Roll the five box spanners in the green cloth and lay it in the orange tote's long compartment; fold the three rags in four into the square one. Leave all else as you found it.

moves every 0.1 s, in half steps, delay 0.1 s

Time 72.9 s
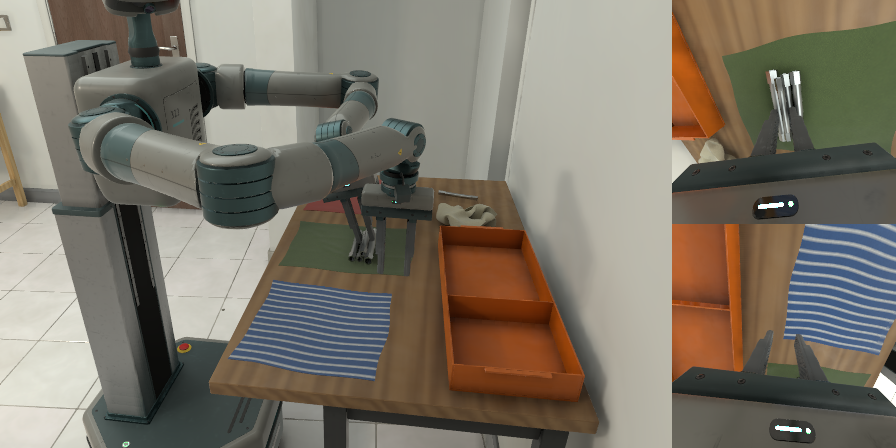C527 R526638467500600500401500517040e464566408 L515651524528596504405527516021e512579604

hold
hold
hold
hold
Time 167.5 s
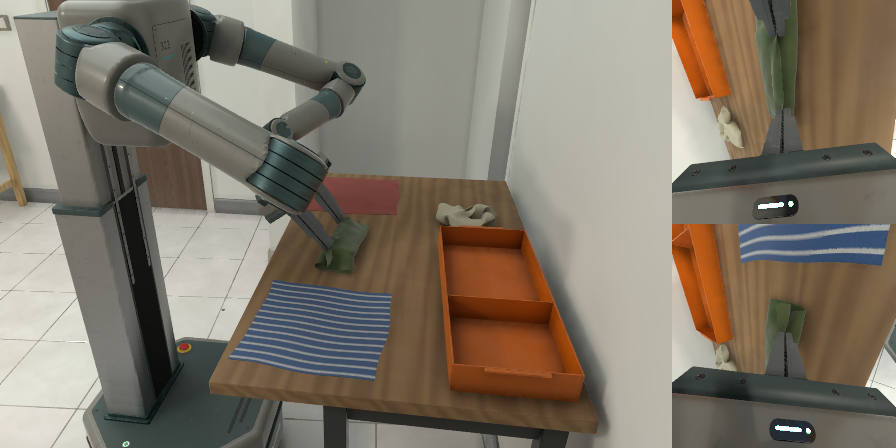C527 R492649513563577498425562522002e478576437 L500649545561577485423563512002e503576624

L490508502501500494500e529448448
hold
L497500503
hold
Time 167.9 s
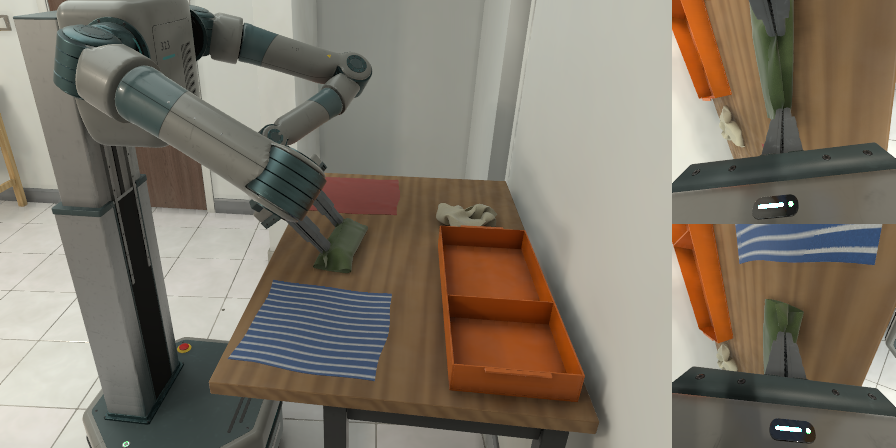C527 R491650513565576499426564522002e477578438 L499650545564576485425565512002e506570617

hold
hold
hold
R498498500500500500512 L498498500500500500512
hold
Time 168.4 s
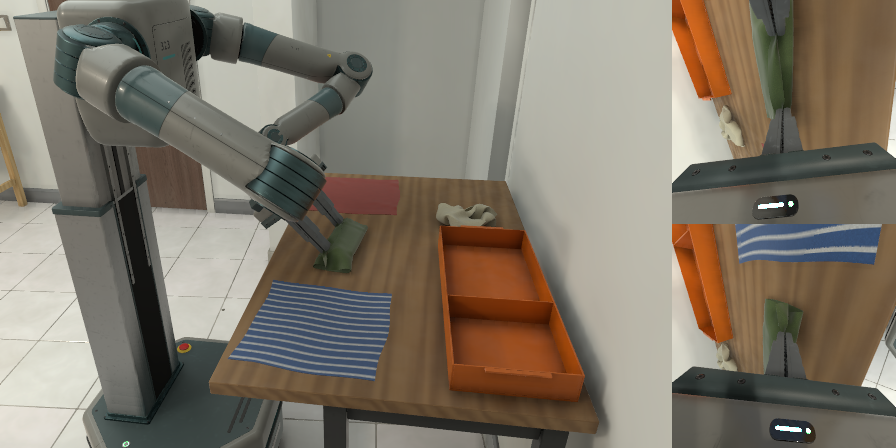C527 R491650513565576499426564522004e477578438 L499650545564576485425565512002e506570617

hold
hold
R496498501
R490492500 L490492502
R482484500 L482482504
